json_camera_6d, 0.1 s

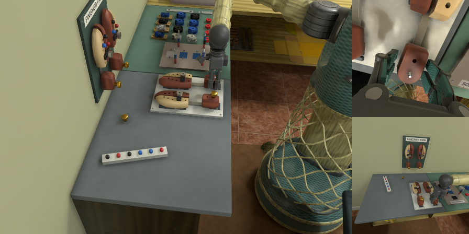R 173 -167 1436, -1 70 72, 9 -71 70, 65. Base. Camera 953, 2 -70 -71
{"arm": {"position": [0.173, -0.167, 1.436], "rotation": [-0.995, -0.072, 0.061, 0.095, -0.712, 0.696], "gripper": 0.065}, "base": [0.000, 0.000, 0.000]}

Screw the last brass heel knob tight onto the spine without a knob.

{"arm": {"position": [0.173, -0.175, 1.428], "rotation": [-0.995, -0.074, 0.060, 0.095, -0.712, 0.696], "gripper": 0.065}, "base": [0.000, 0.000, 0.000]}
